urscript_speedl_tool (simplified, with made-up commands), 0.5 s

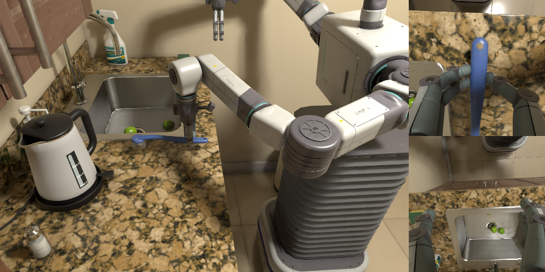R 52 369 1195, 0 100 0, 6 0 -100, 126, tips 0 -75 146, 12 74 147, -12 74 147. L -43 577 751, 4 100 5, 5 5 -100, 19, tips 0 20 145, 12 -16 146, -12 -15 146. Camera 628, 0 60 80, 100 -1 0

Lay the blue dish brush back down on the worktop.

right: speedl(in_tool([0.000, 0.000, 0.000, 0.00, 0.00, 0.00]), a=5)
right: rq_move(0)
right: set_thumb([0.000, 0.000, 0.000])
right: set_index([0.000, 0.000, 0.000])
right: set_middle([0.000, 0.000, 0.000])
left: speedl(in_tool([-0.002, 0.003, 0.057, 0.00, 0.02, 0.00]), a=5)
left: rq_move(224)
left: set_thumb([0.000, 0.049, 0.021])
left: set_index([0.000, -0.035, 0.013])
left: set_middle([0.000, -0.038, 0.016])
